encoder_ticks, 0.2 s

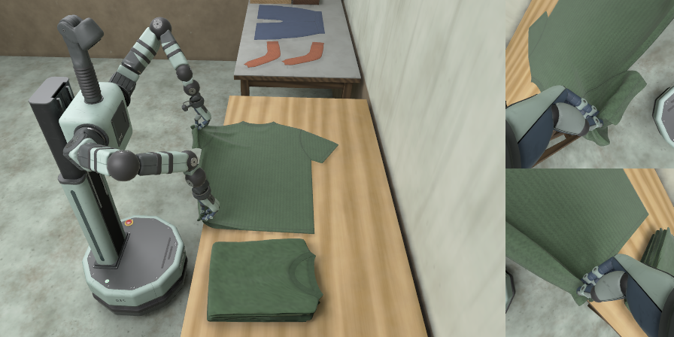R joints 120 40 45 104 55 -7 -30, 472 -242 48, -44 0 -90, 90 0 -44, 0, tips 12 31 105, 18 43 106, 2 43 106, -11 39 102. L joints 145 41 28 131 48 -5 -15, 376 239 88, -42 0 -91, -91 0 42, 0, tips 13 -30 105, 18 -41 105, 4 -41 105, -10 -39 102. Torso joints 677. Base. Camera 727 -1228 1188, -5 74 -67, 100 6 -1
3418,2503,2562,3229,2679,1970,1707,0,12,31,105,18,43,106,2,43,106,-11,39,102,3696,2515,2363,3539,2590,1986,1877,0,13,-30,105,18,-41,105,4,-41,105,-10,-39,102,677,0,0,2048

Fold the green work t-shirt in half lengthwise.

3403,2464,2560,3157,2696,1889,1681,0,17,69,84,15,21,94,4,33,100,-10,38,103,3690,2479,2377,3460,2599,1878,1849,0,17,-66,85,15,-19,93,4,-32,100,-10,-39,102,677,0,0,2048
